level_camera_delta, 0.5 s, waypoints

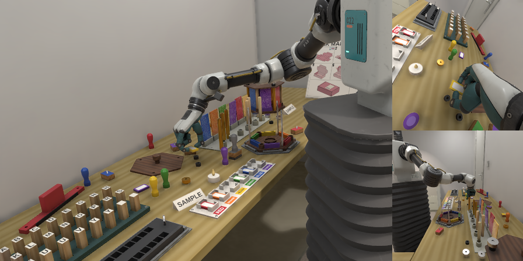R -63 486 1244, 8 99 -11, -82 0 -58, 11, tips 18 28 106, 18 64 108, 6 44 66, -10 42 59, -21 41 54. Base. Camera 546, -3 32 95, 99 10 0

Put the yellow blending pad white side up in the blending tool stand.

R566499386500475499497t500501499i501497499m500500500r500500500l501500500 B500500500
